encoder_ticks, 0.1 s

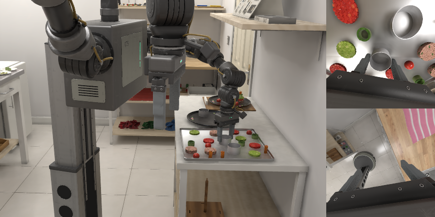R joints -9 131 13 111 -75 38 124, 386 -507 1302, 0 0 -100, 0 -100 0, 110. L joints 76 50 -103 103 -69 -14 97, 455 354 912, 0 0 -100, -70 -71 0, 57. Torso joints 872. Base. Camera 541 -1146 1521, -24 92 -30, 97 25 2
1945,3535,2198,3307,1200,2475,3461,110,2908,2613,881,3219,1264,1885,3152,57,872,0,0,2048

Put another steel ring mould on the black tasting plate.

1945,3535,2198,3307,1200,2475,3460,110,2910,2613,881,3220,1263,1886,3153,54,872,0,0,2048
